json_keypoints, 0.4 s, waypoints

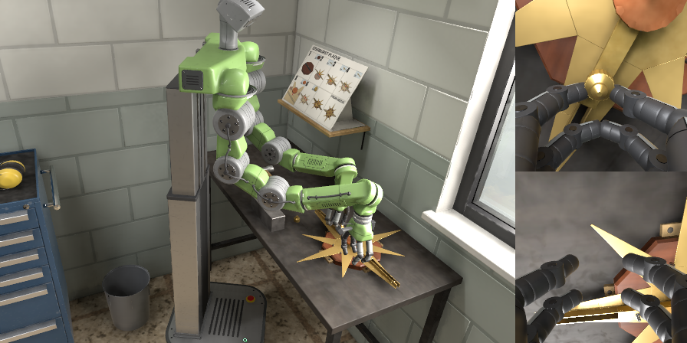R 520 -283 922, 0 0 -100, -43 90 0, 38, tips 19 -27 146, 18 27 147, -18 27 146, -18 -27 146. L 478 -45 876, -1 0 -100, -54 -84 0, 15, tips 18 13 145, 18 -17 146, -18 -5 141, -18 5 141. Base. Camera 240 -1458 1864, -5 88 -48, 100 8 5
{"right": {"points": [519.8, -283.3, 1041.5, 532.1, -309.7, 921.5, 506.9, -257.3, 921.5], "thumb": [18.6, -27.1, 146.3], "index": [18.4, 27.1, 146.7], "middle": [-18.4, 26.8, 146.4], "ring": [-18.4, -26.8, 146.2]}, "left": {"points": [478.9, -45.3, 996.0, 468.4, -59.6, 876.1, 487.4, -30.5, 876.0], "thumb": [17.7, 13.3, 144.6], "index": [18.4, -17.5, 145.8], "middle": [-18.4, -4.6, 141.1], "ring": [-18.4, 4.8, 141.0]}, "base": [0.0, 0.0, 0.000]}

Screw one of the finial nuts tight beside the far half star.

{"right": {"points": [520.7, -283.9, 1040.9, 532.9, -310.1, 920.8, 507.8, -257.8, 920.9], "thumb": [18.6, -26.7, 146.1], "index": [18.4, 27.2, 146.2], "middle": [-18.4, 26.6, 146.5], "ring": [-18.4, -27.1, 146.3]}, "left": {"points": [481.6, -45.9, 997.3, 475.2, -54.1, 877.3, 487.4, -38.2, 877.2], "thumb": [18.5, -15.8, 127.6], "index": [20.4, 29.1, 113.3], "middle": [-18.4, 26.8, 118.6], "ring": [-18.4, -26.7, 118.6]}, "base": [0.1, -0.1, 0.000]}
